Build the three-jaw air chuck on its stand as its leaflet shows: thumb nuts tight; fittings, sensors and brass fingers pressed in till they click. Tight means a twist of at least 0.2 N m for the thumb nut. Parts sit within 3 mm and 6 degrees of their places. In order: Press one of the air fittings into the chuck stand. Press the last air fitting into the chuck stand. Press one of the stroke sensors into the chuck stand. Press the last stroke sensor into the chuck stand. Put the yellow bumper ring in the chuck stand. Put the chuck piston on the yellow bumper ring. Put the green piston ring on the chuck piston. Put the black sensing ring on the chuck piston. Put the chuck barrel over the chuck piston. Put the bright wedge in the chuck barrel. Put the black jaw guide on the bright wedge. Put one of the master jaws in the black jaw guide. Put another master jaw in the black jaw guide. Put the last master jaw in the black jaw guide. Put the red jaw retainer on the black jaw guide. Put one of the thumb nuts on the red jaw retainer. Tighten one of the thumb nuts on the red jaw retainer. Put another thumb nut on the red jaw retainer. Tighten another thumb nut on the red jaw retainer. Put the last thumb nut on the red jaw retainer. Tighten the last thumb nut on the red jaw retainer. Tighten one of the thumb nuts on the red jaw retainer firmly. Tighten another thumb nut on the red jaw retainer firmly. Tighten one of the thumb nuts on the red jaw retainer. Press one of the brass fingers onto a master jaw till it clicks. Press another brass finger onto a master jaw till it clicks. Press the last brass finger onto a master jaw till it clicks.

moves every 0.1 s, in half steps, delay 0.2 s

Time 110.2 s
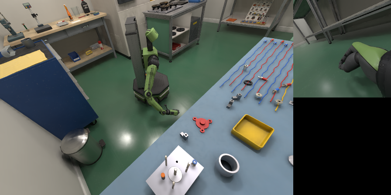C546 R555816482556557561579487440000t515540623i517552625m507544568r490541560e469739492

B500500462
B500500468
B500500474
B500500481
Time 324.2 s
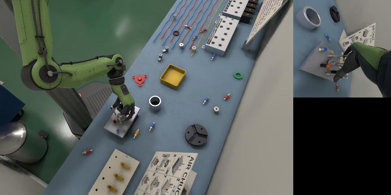C561 R461707344461580455578502437049t516500626i515584620m507543574r490541566e415624341

Rt499500500i500499499
Rt500510500i500497499m500500499r500500499
Rt500506500i500496500m500500501r500499500
Rt501504497i501495500
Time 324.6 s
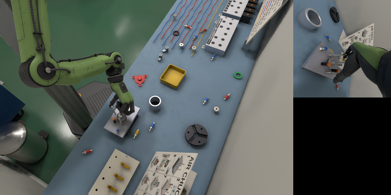C561 R461706345461580454578502437043t515501625i516575608m507543574r490541566e415624341

Rt500505499i500499500m500500501
Rt500513498i501496498m500500497r500501498
Rt500518493i501491496r500500497
Rt500516493m500500497r500500497
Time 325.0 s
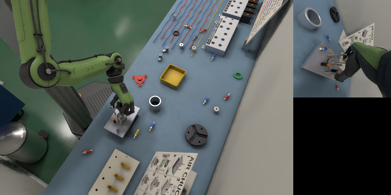C561 R460706345461580454578502437034t516508623i517571607m507543574r490540565e415624341

Rt499511494i501494499m500500497r500500497
Rt499506494i500497500m500500497r500500497
Rt500502494m500500497r500500497
Rt500491492i499508503m500500505r500500505
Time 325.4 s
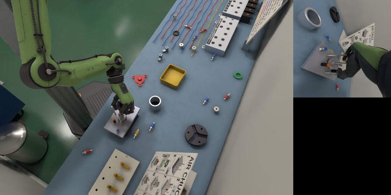C561 R461706345461580455578502437015t516523617i518562605m507543570r490540562e415624341

Rt501497493
Rt501502495i499506502
Rt501504498i500503501
hold
